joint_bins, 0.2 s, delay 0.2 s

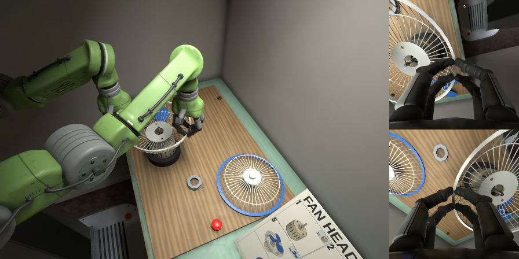R joints -29 9 56 42 130 135 14, 512 48 976, -1 1 -100, -81 58 1, 0, tips 19 -7 146, 18 7 146, -18 7 146, -18 -7 146. L joints -14 -57 74 96 61 -149 59, 314 141 977, 0 0 -100, -96 27 0, 0, tips 19 7 145, 18 -6 145, -18 -6 145, -18 7 146. Torso joints 797. Base. Camera 375 -378 1505, 22 60 -76, 93 -36 -1

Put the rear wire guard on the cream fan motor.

128 128 128 128 128 128 128 1 128 128 128 128 128 128 128 128 128 128 128 128 128 128 128 128 128 128 128 0 128 128 128 128 128 128 128 128 128 128 128 128 128 128 128 128
